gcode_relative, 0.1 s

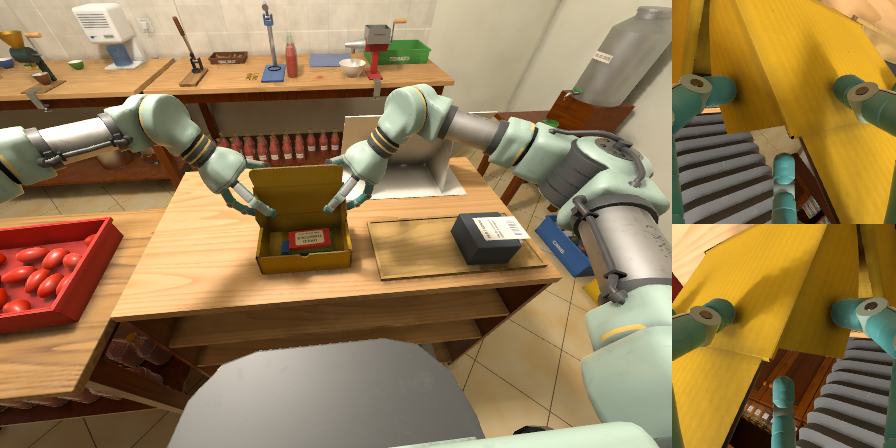R 542 -45 1028, -1 58 -81, -81 -48 -33, 74, tips 0 -46 147, 39 22 147, -39 22 146. L 542 109 1029, -2 -58 -81, 81 -49 33, 74, tips 0 45 146, 38 -23 146, -39 -23 146. Base. Camera 107 -7 1413, 68 -7 -73, -9 -100 0

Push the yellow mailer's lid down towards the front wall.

T1 G91 G1 X-6.5 Y0.3 Z-6.2 A-0.4 B-1.3 C1.3 S73.5
T2 G91 G1 X-6.4 Y0.1 Z-6.0 A0.3 B-1.3 C-1.7 S72.9
